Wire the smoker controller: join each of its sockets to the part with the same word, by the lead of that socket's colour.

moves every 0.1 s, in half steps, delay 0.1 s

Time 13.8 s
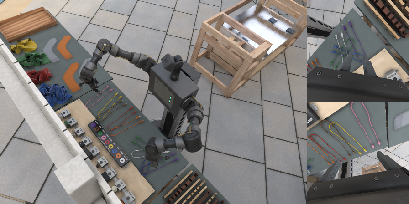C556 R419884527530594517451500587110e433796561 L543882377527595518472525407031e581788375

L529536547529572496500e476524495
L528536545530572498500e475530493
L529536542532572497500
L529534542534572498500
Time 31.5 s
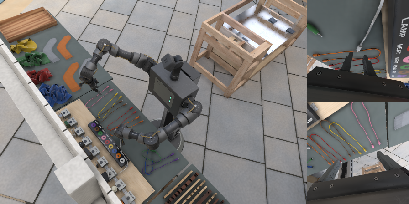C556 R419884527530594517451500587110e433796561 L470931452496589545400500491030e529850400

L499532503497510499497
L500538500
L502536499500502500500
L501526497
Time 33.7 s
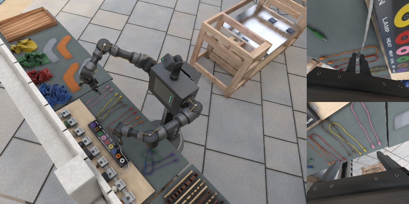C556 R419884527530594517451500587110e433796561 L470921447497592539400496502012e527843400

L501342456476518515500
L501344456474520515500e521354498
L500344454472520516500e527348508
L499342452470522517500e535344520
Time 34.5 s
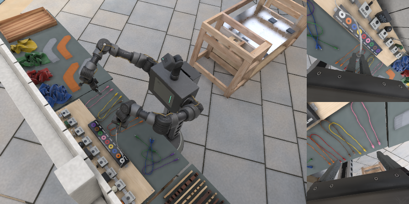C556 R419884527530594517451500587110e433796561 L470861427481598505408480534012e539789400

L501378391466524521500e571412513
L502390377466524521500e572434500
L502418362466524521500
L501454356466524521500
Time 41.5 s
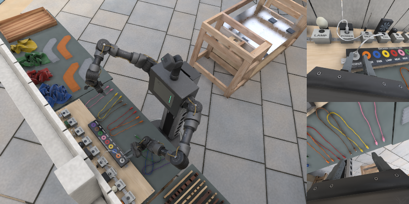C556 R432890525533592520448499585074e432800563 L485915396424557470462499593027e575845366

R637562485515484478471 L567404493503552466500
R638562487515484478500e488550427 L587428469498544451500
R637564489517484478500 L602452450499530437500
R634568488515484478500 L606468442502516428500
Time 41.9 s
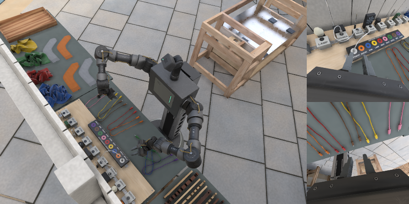C556 R458902523541585533439498579031e429808552 L497897396431572495494501600027e590819363

R625578488515484478500 L604482438506500423500e490422522
R614588486514486481500 L600484438510486422500e466438523
R583590491509490485500 L599484440512472425500
R552580495507494491500 L597482441512460432500
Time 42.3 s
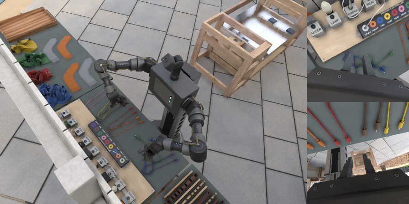C556 R483917520547575547431499572031e429825532 L518892384472596500498499600027e591802366

R525560498502496495500 L596480444516448441500
R509536501 L591480448519438453500e491484508
R500516500e501520502 L590480446517432462500e508490503
L587480443514430468500e515496500
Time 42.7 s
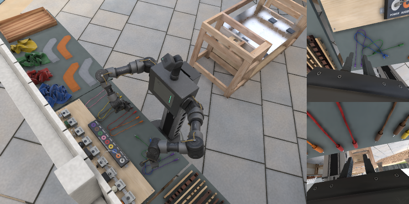C556 R490929520549571551428500570031e432837525 L536888374510599509465495594027e587797369

L576482450511440474500
R500500500 L563484458507452480500
R500500500 L543490473503470486500e509494501
L525494483501482491500
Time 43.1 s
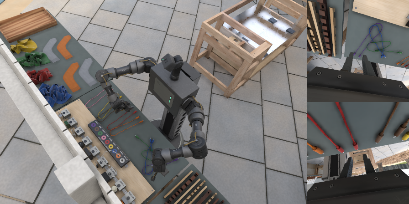C556 R489930520549571550428500570031e431839525 L551885364521595524430497571027e591797369

L512496493
hold
hold
hold
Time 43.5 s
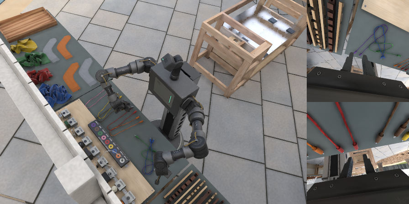C556 R489930520549571550428500570031e431839525 L555884361522594526424500565027e591796369

R500522500500500500497
R500544500
R501550502502500499500
R500540500500500500495
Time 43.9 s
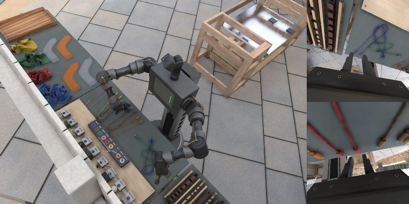C556 R490935520549571551428500570028e432842525 L555884361522594526424500565027e591796369

R500528500e503528503
R500518500
hold
hold
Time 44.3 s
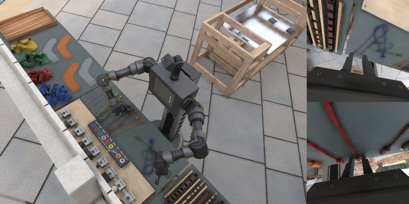C556 R490940520549571551428500570023e433848524 L555884361522594526424500565027e591796369

hold
R498502501500500500477
hold
hold
hold
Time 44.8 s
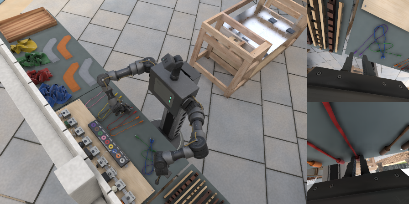C556 R489940520550570551428500570013e433848524 L555884361522594526424500565027e591796369

R500502500
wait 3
R495480489496500502500
R487454475492498501500
R477422457483492501500
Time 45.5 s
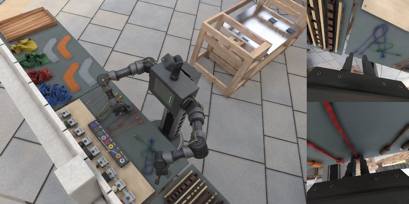C556 R489939519549571550428500570012e433847524 L555884361522594526424500565027e591796369

R472400445473488498500
R467380434461484499500
R465370428452482501500e493380544
R466364425447478499500e496380556
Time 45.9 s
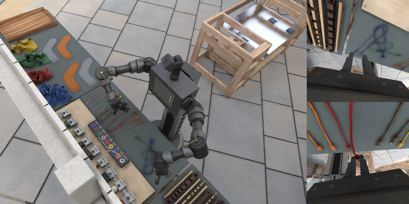C556 R484921509546579540424512563012e430830528 L555884361522594526424500565027e591796369

R467362427443476498500e502390566
R472364434443476498500
R473364437439476500500
R476364443439476500500
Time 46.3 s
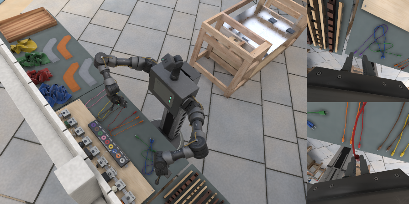C556 R477894494541590515415532542012e430808541 L555884361522594526424500565027e591796369

R478362444436474499500
R480362448438474498500e513460586
R483358451436474499500
R484356452436474499500
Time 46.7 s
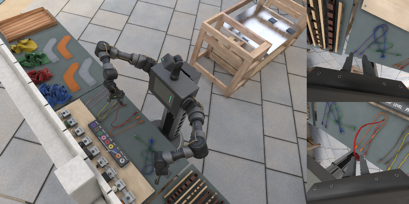C556 R473867483542589483411544510012e432798558 L555884361522594526424500565027e591796369

R486354456436474499500
R486352458436474499500e508498555
R488348462436476499500e509498546
R490346467438476498500e506502534
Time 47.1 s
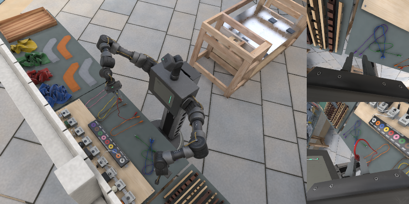C556 R470838475547576455412540475012e435795571 L555884361522594526424500565027e591796369

R495344472440476497500e503504523
R497338477441476499500
R497336482443478498500
R499334487447478499500
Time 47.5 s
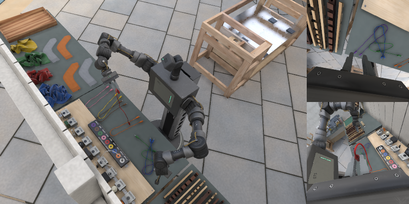C556 R469806469557553437419524447012e436795576 L555884361522594526424500565027e591796369

R501334493451480497500
R502354495460484498500
R503384497472490497500
R503424497486494497500
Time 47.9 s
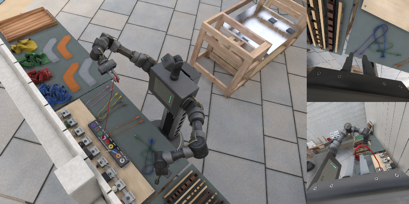C556 R468775468566531431427504432012e436793573 L555884361522594526424500565027e591796369

R501456497
R500482500
R500494500
hold
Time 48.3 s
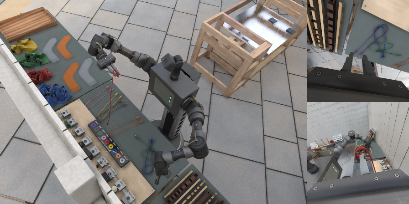C556 R469764468568526431429500430012e437789570 L555884361522594526424500565027e591796369

hold
hold
R501518513
R502538530
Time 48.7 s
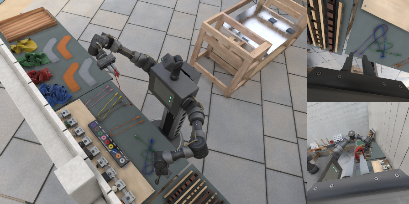C556 R469764468568526431429500430012e437789570 L555884361522594526424500565027e591796369

R502566549e493548564
R500588561
R499612564500500500500
R495628554501502502500
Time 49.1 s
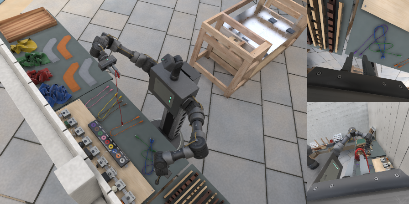C556 R469775475567526431428500430012e436798580 L555884361522594526424500565027e591796369

R489640535505510502500
R480648515510518502500
R470648496512524503500
R455642482515526504500e504530524
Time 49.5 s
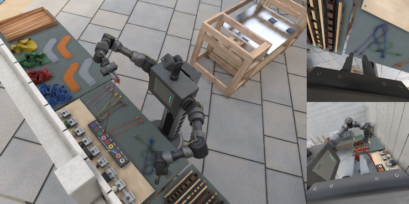C556 R467802483563528427424502435012e436812595 L555884361522594526424500565027e591796369

R438636472515530504500
R423626468517532504500
R408620463517534504500
R400610460517534504500
